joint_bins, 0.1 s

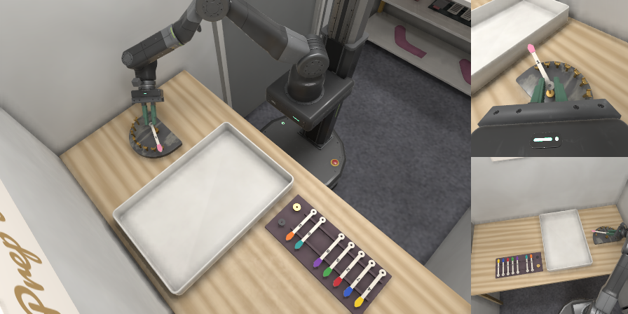R joints 38 57 58 55 72 73, 639 -285 912, 52 57 -63, 74 -67 0, 17. Torso joints 441. Base. Camera 834 492 1864, -29 -39 -87, -73 68 -7

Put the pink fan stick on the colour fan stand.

128 127 129 128 128 127 0 128 128 128 128
